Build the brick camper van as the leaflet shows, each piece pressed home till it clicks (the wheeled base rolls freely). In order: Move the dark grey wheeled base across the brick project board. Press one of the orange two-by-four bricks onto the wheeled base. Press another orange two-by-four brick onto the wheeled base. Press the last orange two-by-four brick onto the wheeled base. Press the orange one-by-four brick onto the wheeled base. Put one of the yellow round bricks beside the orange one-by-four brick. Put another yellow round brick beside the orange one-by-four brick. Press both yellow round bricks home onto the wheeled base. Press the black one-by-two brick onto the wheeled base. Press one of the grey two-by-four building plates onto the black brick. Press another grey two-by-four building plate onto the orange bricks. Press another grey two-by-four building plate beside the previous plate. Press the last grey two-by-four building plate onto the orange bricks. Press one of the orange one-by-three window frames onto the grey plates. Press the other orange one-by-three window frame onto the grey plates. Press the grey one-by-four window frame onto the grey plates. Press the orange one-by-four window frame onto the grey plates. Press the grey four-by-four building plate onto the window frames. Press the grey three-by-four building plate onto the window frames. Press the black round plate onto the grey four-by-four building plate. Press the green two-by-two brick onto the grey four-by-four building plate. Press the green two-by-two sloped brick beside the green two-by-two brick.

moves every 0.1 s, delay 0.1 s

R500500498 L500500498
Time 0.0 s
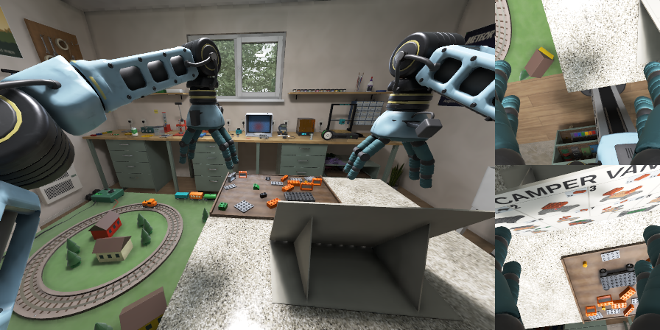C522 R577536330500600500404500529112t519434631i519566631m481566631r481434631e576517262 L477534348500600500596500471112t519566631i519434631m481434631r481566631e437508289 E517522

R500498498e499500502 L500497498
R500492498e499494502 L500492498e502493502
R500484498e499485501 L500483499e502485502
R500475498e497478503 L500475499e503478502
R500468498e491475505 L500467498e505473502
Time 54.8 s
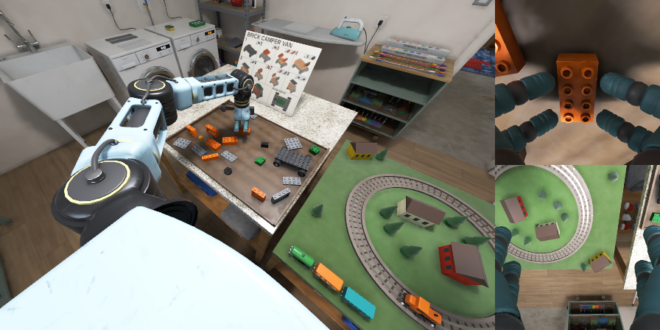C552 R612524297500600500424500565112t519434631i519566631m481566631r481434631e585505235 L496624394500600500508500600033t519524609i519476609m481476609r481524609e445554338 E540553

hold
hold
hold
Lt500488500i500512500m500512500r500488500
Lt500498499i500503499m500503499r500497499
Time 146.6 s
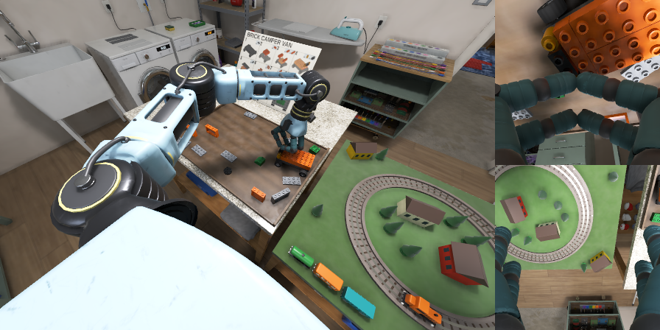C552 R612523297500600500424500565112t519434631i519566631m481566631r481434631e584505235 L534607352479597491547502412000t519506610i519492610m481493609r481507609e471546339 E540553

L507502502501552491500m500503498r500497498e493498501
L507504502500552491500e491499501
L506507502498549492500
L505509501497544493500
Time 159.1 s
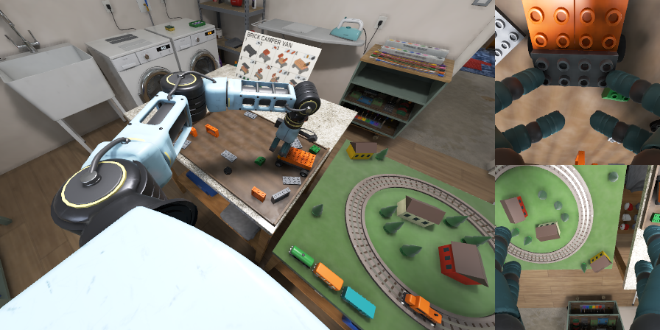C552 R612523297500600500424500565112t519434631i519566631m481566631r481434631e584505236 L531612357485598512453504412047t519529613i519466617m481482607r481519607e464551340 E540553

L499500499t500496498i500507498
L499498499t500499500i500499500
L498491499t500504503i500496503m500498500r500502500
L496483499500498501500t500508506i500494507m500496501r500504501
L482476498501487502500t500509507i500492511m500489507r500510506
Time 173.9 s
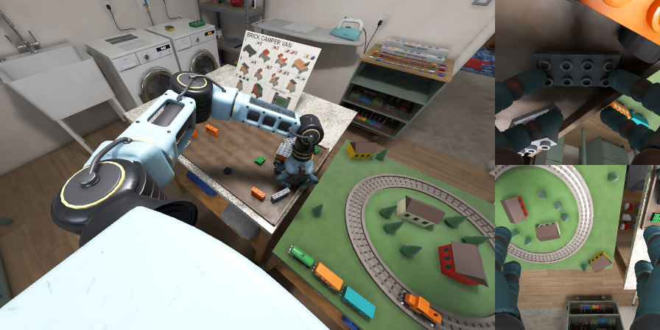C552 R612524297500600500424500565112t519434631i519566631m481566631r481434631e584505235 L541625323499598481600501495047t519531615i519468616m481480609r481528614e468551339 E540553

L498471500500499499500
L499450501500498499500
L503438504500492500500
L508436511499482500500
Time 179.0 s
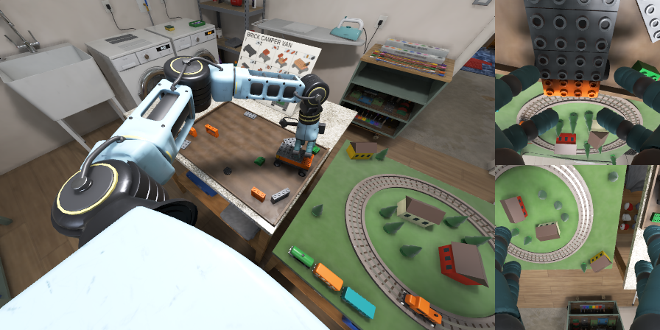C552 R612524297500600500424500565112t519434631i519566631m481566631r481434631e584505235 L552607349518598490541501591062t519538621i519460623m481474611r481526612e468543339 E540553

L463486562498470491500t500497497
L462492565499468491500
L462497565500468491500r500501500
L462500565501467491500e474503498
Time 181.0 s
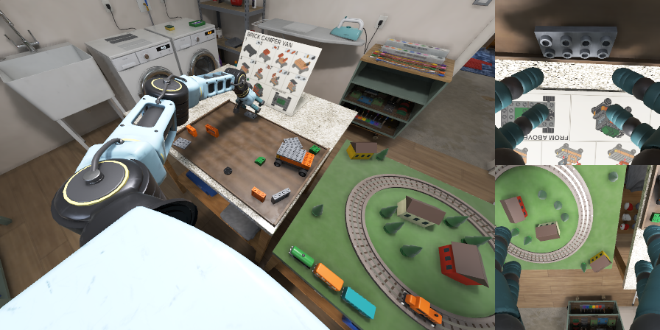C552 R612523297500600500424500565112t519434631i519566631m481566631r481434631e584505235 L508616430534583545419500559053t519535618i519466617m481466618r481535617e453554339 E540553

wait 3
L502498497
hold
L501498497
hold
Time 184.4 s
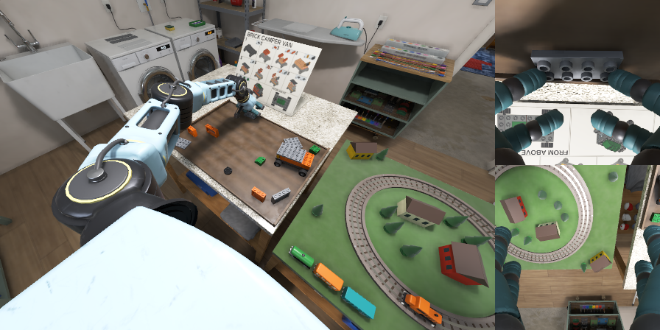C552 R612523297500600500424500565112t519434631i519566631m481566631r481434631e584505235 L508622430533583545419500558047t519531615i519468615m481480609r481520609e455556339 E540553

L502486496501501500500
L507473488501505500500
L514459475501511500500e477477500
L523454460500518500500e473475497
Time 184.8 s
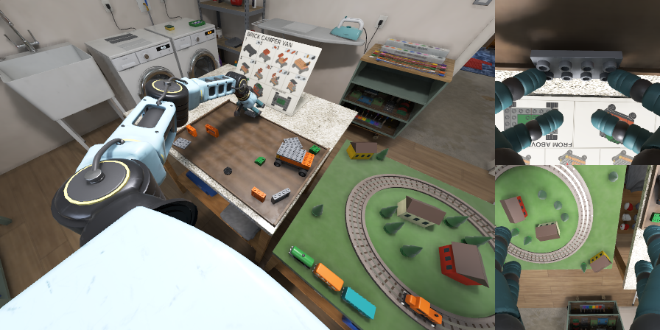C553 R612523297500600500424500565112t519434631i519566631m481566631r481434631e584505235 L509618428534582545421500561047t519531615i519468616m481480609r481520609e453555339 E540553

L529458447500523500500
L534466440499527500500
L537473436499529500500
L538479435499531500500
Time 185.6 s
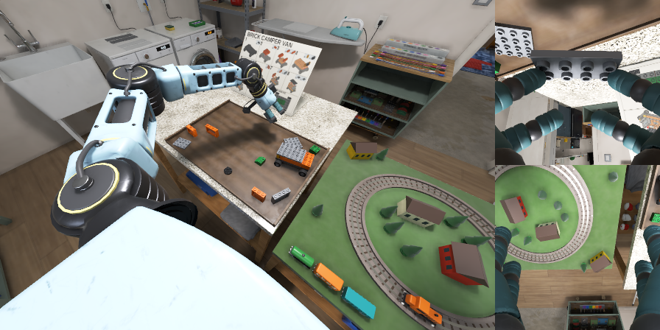C552 R612523297500600500424500565112t519434631i519566631m481566631r481434631e584505235 L532600392553583519467499594047t519531614i519468616m481480609r481520609e440546337 E540553

L540495432499532500500e516498504
L541497432499532500500
L541499432499532500500
L541501432499532500500
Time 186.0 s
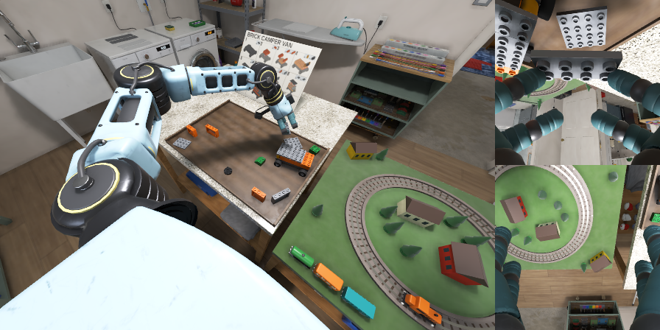C552 R612524297500600500424500565112t519434631i519566631m481566631r481434631e584505235 L544599370556583500501499600047t519531614i519468616m481480609r481520609e443546338 E540553

L541503432499531499500
L538507436499529499500
L534513444500526499500
L525518458500520500500
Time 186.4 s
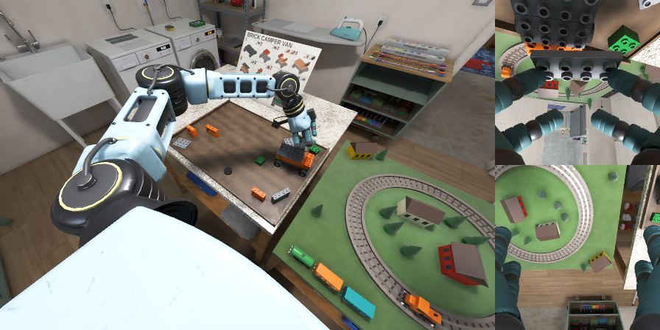C552 R612524297500600500424500565112t519434631i519566631m481566631r481434631e584505235 L557601349553583481534500594047t519531614i519468616m481480609r481520609e453547340 E540553

L514520474
L506517488
L501511496
hold
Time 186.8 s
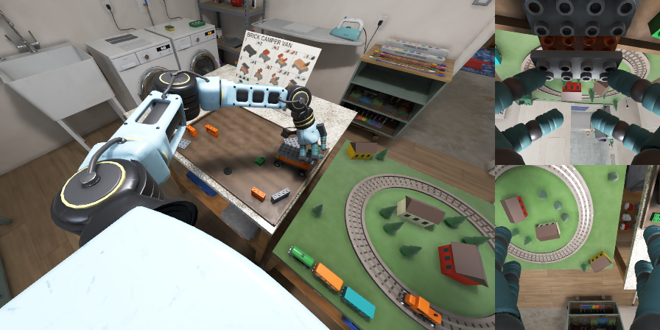C552 R612524297500600500424500565112t519434631i519566631m481566631r481434631e584504235 L562607341549583474547500588047t519531614i519468616m481480609r481520609e460550340 E540553

hold
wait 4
L499499499
Lt500494499i500511496
L499500499
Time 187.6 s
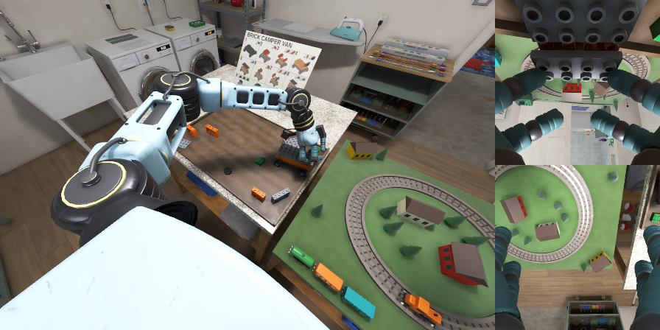C552 R612524297500600500424500565112t519434631i519566631m481566631r481434631e584504235 L562608341550583474547500588047t519531614i519468616m481480609r481520609e460551340 E540553

hold
hold
L498500501499500500500
L497501502
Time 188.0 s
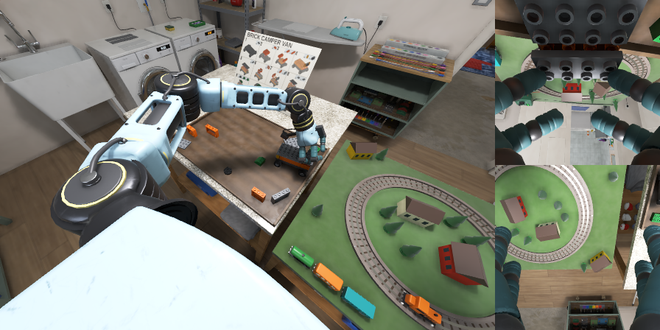C552 R612524297500600500424500565112t519434631i519566631m481566631r481434631e584504235 L562608341550583474547500588047t519531615i519468615m481480609r481520609e460551340 E540553

L497502502
hold
L499502500
hold
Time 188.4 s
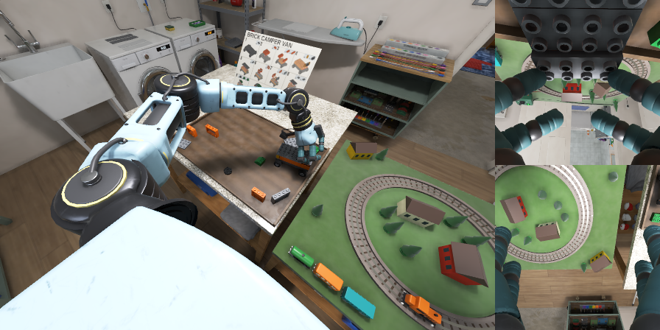C552 R612524297500600500424500565112t519434631i519566631m481566631r481434631e584504235 L561608342550583473547501588047t519531615i519468615m481480609r481520609e460551340 E540553

L499502499
L499503499
L500506499
L500509500
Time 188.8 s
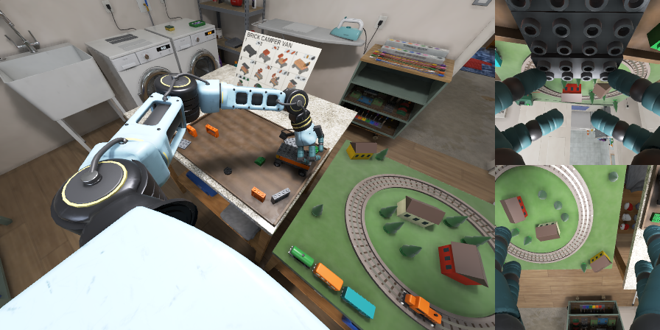C552 R612524297500600500424500565112t519434631i519566631m481566631r481434631e584504235 L561609342550583473547501589047t519531615i519468615m481480609r481520609e460552340 E540553

L501514501
L501517501
L501517501
L500514502
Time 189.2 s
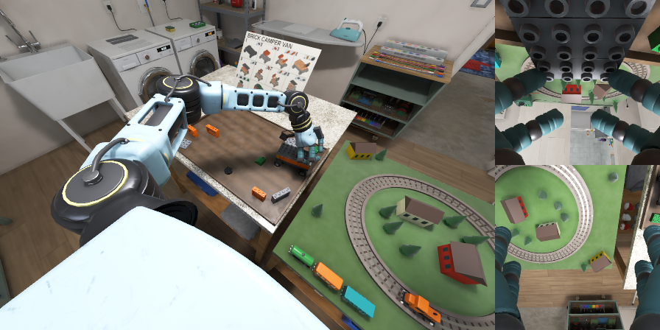C552 R612524297500600500424500565112t519434631i519566631m481566631r481434631e585505236 L562610343550583474546500589047t519531615i519468615m481480609r481520609e461553341 E540553

L500508501
L499502500e497499500
L500501499e497498500
Le497498500
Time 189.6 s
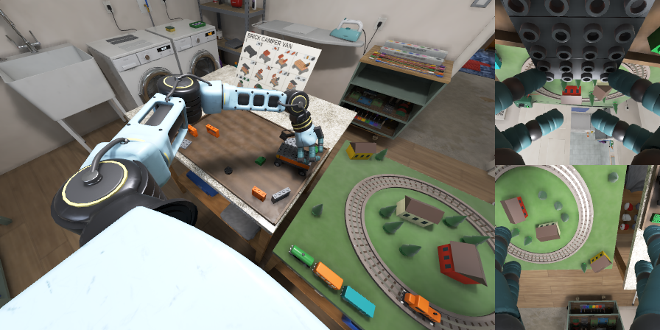C552 R613524297500600500424500565112t519434631i519566631m481566631r481434631e585505236 L562610343549583474547501589047t519531615i519468615m481480609r481520609e461552341 E540553

hold
L499501499
hold
hold
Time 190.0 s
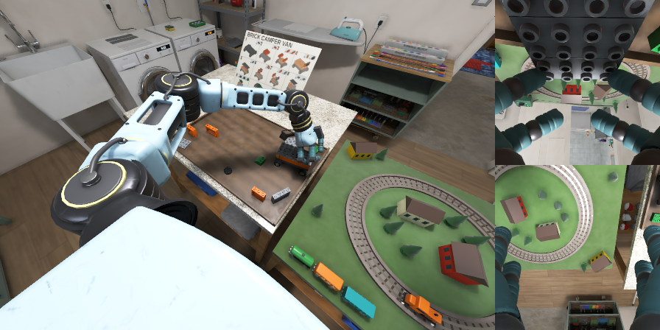C552 R612523297500600500424500565112t519434631i519566631m481566631r481434631e584505236 L561610342549583473546501589047t519531615i519468616m481480609r481520609e460551340 E540553

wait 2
L500500499t500496499i500506498
L500498499t500499500i500501500
L500491499t500503502i500497502m500498500r500502500
L500482499t500507505i500493505m500495500r500504500
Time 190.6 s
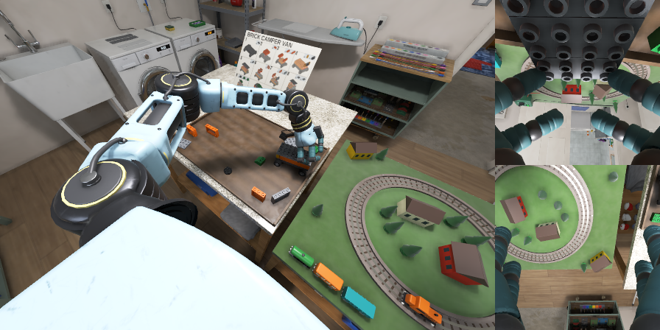C552 R612523297500600500424500565112t519434631i519566631m481566631r481434631e584505236 L561610342549583473547501589047t519531615i519468616m481480609r481520609e460551340 E540553

L499476499t500508507i500491509m500492503r500508503
L499474499t500502501i500497502m500486508r500514508
L499481498t500498498i500503498
hold
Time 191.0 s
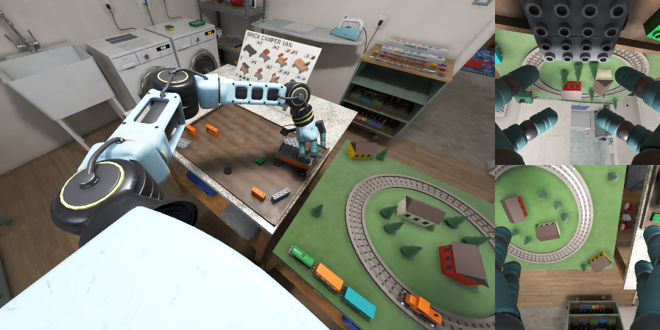C552 R612523297500600500424500565112t519434631i519566631m481566631r481434631e584505235 L561603342550583473546501589061t519538621i519460622m481473612r481527612e459549340 E540553

Li500503497m500497502
L500498499
hold
hold
L494496495501501501500t500489492i500511492m500511492r500489492
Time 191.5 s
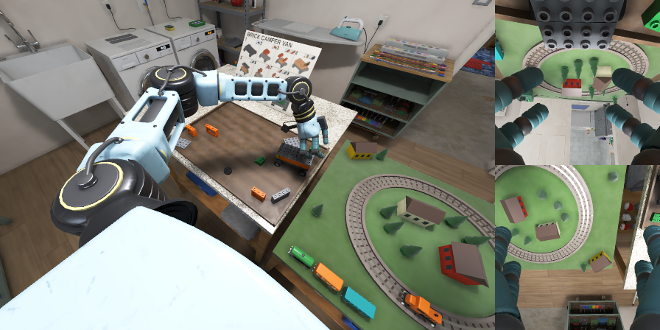C552 R612523297500600500424500565112t519434631i519566631m481566631r481434631e584505235 L561601342550583473547501588054t519535618i519465618m481466617r481534617e459548340 E540553

L486494491502502504500i500511492
L470493481505503509500t500490493i500510492m500510493r500490493
L455494472508505513500t500492497i500508496m500508497r500492497
L444497465510506517500i500506499
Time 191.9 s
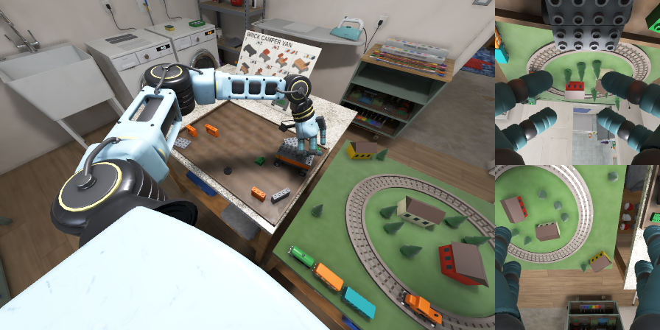C552 R612523297500600500424500565112t519434631i519566631m481566631r481434631e584505235 L557599340546585474548501588034t519524610i519475611m481475611r481525610e457546340 E540553

L439501462511507518500t500497499i500503498m500504498r500496498
L438505461511507519500t500497500i500504500m500504500r500496500e474487495
L438510461512507519500t500498499i500503498m500503498r500497498e476490495
L438514461512507519500t500498500i500503500m500502500r500498500e480492495
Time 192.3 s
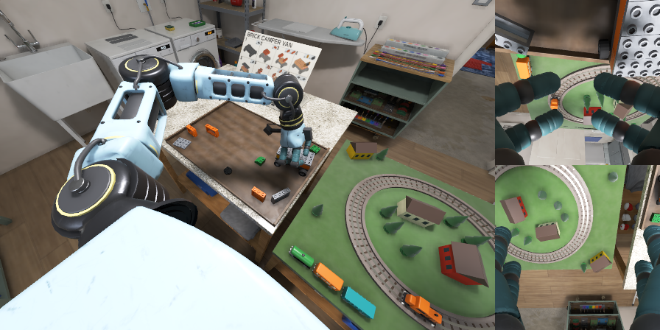C552 R612523297500600500424500565112t519434631i519566631m481566631r481434631e584505235 L539600329529594482554500584023t519519609i519480609m481480609r481519609e447542339 E540553

L440518462512506518500t500498499i500502499m500503499r500498499
L445523465511506516500t500500501i500499501m500500501r500500501
L453527470509505514500t500499499i500502499m500502499r500498499
L467526479506504510500t500500501i500500501m500500501r500500501
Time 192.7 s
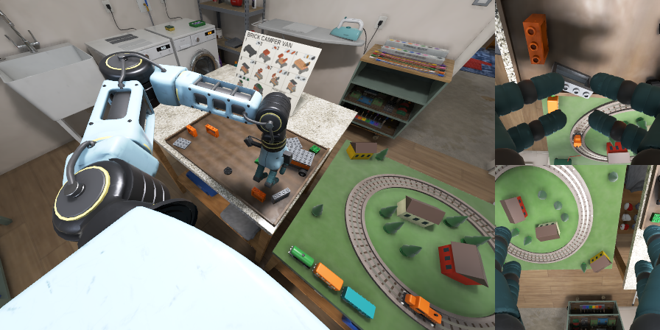C552 R612524297500600500424500565112t519434631i519566631m481566631r481434631e584505235 L519605318510599494559499581018t519517608i519483608m481483608r481517608e440540337 E540553

L480522487504502507500
L490514493i500500501
hold
hold
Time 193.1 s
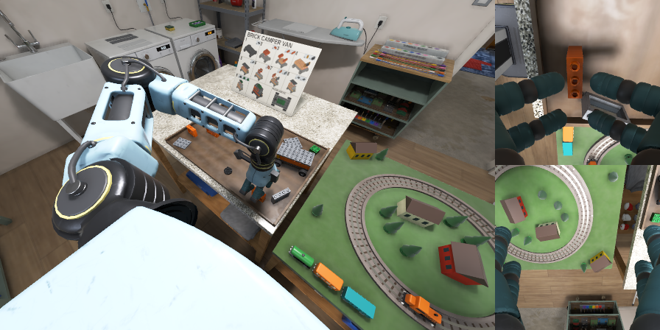C552 R612524297500600500424500565112t519434631i519566631m481566631r481434631e584505235 L511613313501600500562500579018t519517609i519483609m481483609r481517609e440543337 E540553

hold
L500500499
hold
L500503499
L500509499
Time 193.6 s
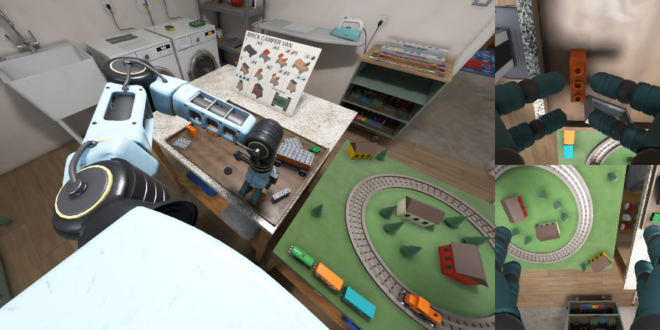C552 R612524297500600500424500565112t519434631i519566631m481566631r481434631e584505235 L510614313500600500562500579018t519517609i519483609m481483609r481517609e440543337 E540553

L500514499
L500518499500499500500
L500516499
hold
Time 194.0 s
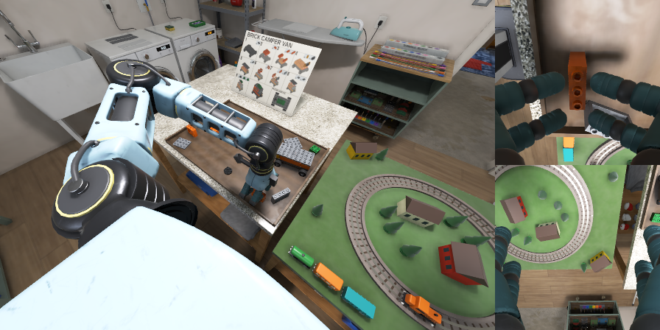C552 R612524297500600500424500565112t519434631i519566631m481566631r481434631e584505235 L510617313500600500562500579018t519517609i519483609m481483609r481517609e440544337 E540553

hold
hold
hold
Lt500495500i500505500m500505500r500495500
hold
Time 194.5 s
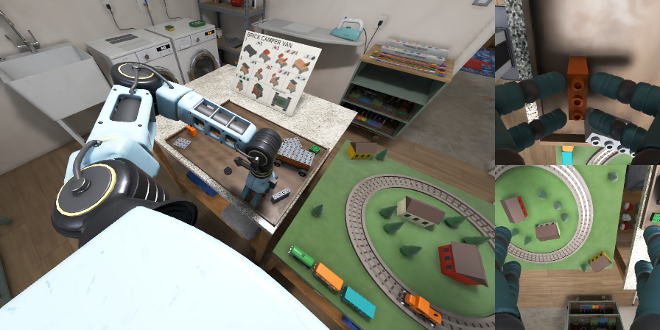C552 R612524297500600500424500565112t519434631i519566631m481566631r481434631e584505235 L510620313500600500561500579018t519517609i519483609m481483609r481517609e441545338 E540553

Lt500495500i500505500m500505500r500495500
Lt500499500i500501500r500495500
Lt500497498i500504497m500504497r500496497
Lt500497497
hold
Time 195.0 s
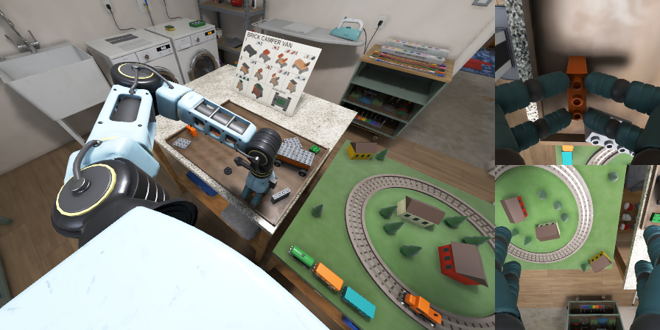C552 R612524297500600500424500565112t519434631i519566631m481566631r481434631e584505235 L510620313500600500561500579010t519513610i519486610m481487610r481513610e441545338 E540553

Lt500499499
Lt500498500i500503499m500503499r500497499
Lt500498499i500504498m500504498r500496498
L500499499t500497499
L501492499i500505497m500505497r500495497
L503481502t500497498i500506497m500506497
L512463510500498500500t500496497i500506496m500507496r500494496e504483500
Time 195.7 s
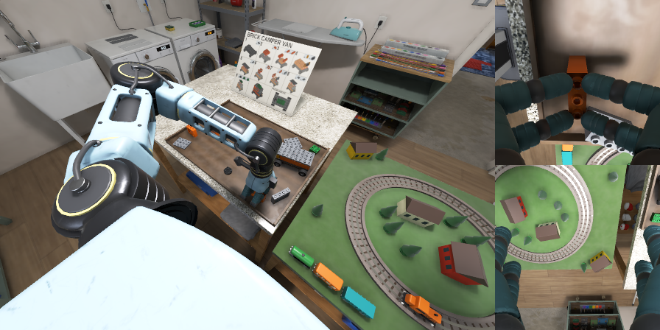C552 R612524297500600500424500565112t519434631i519566631m481566631r481434631e584505235 L510619313500600500561500579006t519511608i519489608m481489608r481511608e441545338 E540553

L523451520500497500500
L536450531500495500500t500495496i500507495m500508494r500493495
L547459541500493500500
L555472547500492500500t500494496i500509494m500509493r500492494
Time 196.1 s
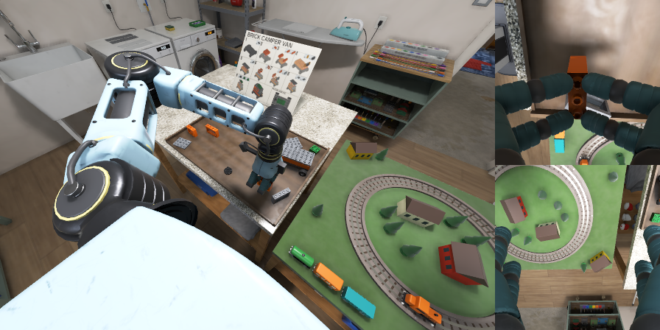C552 R612523297500600500424500565112t519434631i519566631m481566631r481434631e585505236 L517606318500600500559500581006t519511608i519489608m481489608r481511608e444539338 E540553

L558484550500491500500
L556495549501491499500e553496501
L550504544501492499500
L538509534501494499500
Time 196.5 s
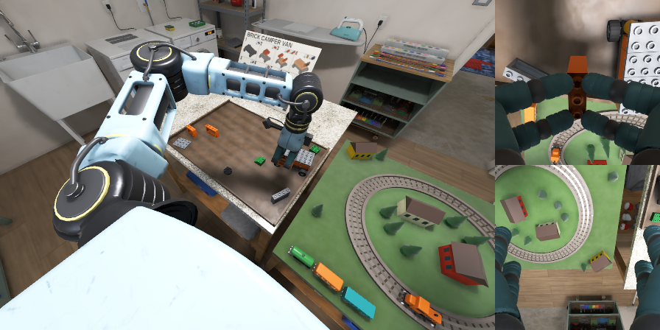C552 R612523297500600500424500565112t519434631i519566631m481566631r481434631e584505235 L534599334499600499551502586006t519511608i519489608m481489608r481511608e458537339 E540553

L525511522
L513509512
hold
hold
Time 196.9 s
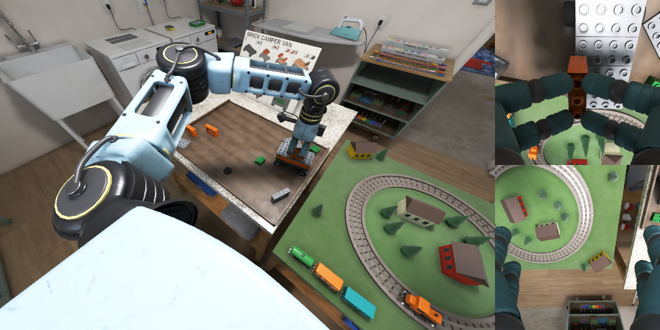C552 R612523297500600500424500565112t519434631i519566631m481566631r481434631e584505235 L544602343499600499546502589006t519511608i519489608m481489608r481511608e468537338 E540553

hold
hold
L500501499
L499501499500500501500
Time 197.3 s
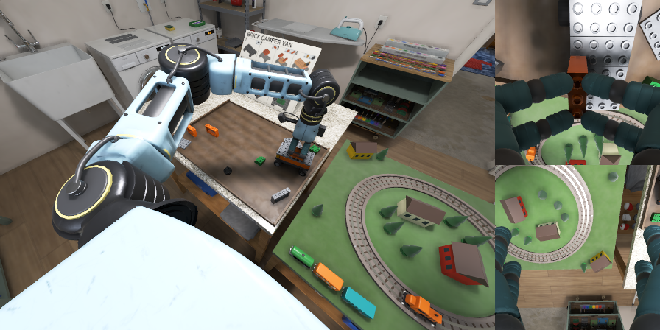C552 R612523297500600500424500565112t519434631i519566631m481566631r481434631e584505236 L545603344500600499546501589006t519511608i519489608m481489608r481511608e469538338 E540553

L499501499
L499501499499500501500
L499501499
L500502499
